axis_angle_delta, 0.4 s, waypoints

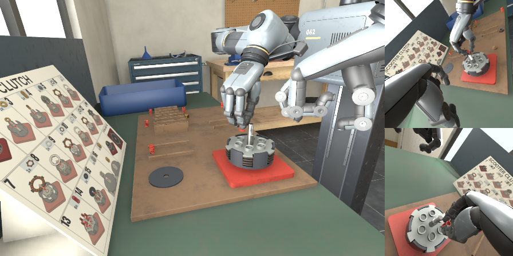R 559 144 123, 0 0 -100, 95 32 0, 4, tips 17 35 123, 24 57 124, 6 55 124, -13 42 57. L 576 342 182, 1 0 -100, -55 84 0, 27, tips 17 -16 108, 27 -76 109, 6 -43 74, -13 -40 67. Base. Camera 850 541 310, -35 -86 -38, -92 40 -6

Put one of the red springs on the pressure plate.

right position: 0.0 -0.1 -1.2; rotation: 0.63 -0.74 -0.25 0.3; gripper: 0.0; thumb: 0.1 1.0 -0.3; index: 0.0 -0.4 -0.1; middle: 0.0 -0.5 -0.2; ring: 0.0 -0.1 0.0
left position: -0.6 1.2 0.4; rotation: -0.11 0.44 -0.89 1.1; gripper: 2.7; thumb: 0.0 0.0 0.0; index: 0.0 0.0 0.0; middle: 0.0 0.0 0.0; ring: 0.0 0.0 0.0
base: 0.0 0.0 0.0
